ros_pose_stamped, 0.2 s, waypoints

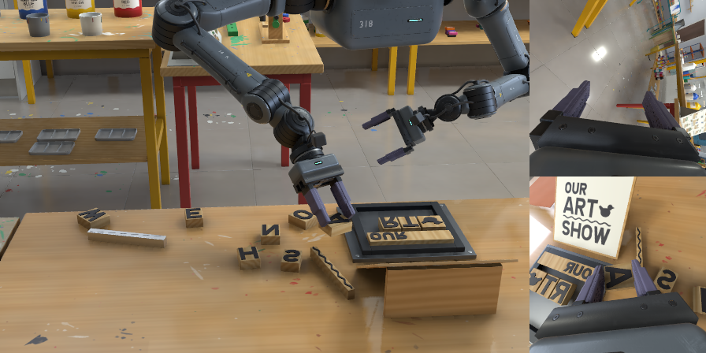R 563 -325 90, 73 19 -66, 26 -97 0, 49. L 114 -41 42, -32 -81 -49, -70 -15 70, 94. Base. Camera 1776 -816 760, -88 25 -41, 28 96 -1
right_pose: {position: {x: 0.5628, y: -0.3252, z: 0.0896}, orientation: {x: -0.902, y: -0.118, z: -0.411, w: 0.053}}
right_gripper: {position: 0.0494}
left_pose: {position: {x: 0.1144, y: -0.0412, z: 0.0415}, orientation: {x: 0.754, y: -0.421, z: 0.067, w: 0.500}}
left_gripper: {position: 0.0940}
base: {forward: 0.0000, left: 0.0000, turn_left: 0.000}

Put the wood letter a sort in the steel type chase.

right_pose: {position: {x: 0.5501, y: -0.3018, z: 0.0895}, orientation: {x: -0.877, y: -0.234, z: -0.406, w: 0.108}}
right_gripper: {position: 0.0386}
left_pose: {position: {x: 0.1145, y: -0.0416, z: 0.0413}, orientation: {x: 0.754, y: -0.421, z: 0.067, w: 0.500}}
base: {forward: 0.0000, left: 0.0001, turn_left: 0.000}
